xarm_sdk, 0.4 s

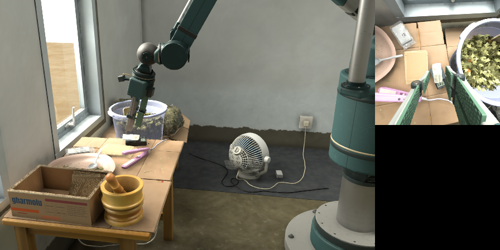R 635 696 99, 26 13 -96, 60 -79 6, 47. Camera -703 1375 642, 76 -54 -35, -58 -81 0
arm.set_servo_cartesian([634.8, 696.3, 99.1, 176.6, -16.8, 38.2])
arm.set_gripper_position(244)

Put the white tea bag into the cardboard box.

arm.set_servo_cartesian([626.4, 688.0, 111.4, 179.0, -30.9, 37.8])
arm.set_gripper_position(261)
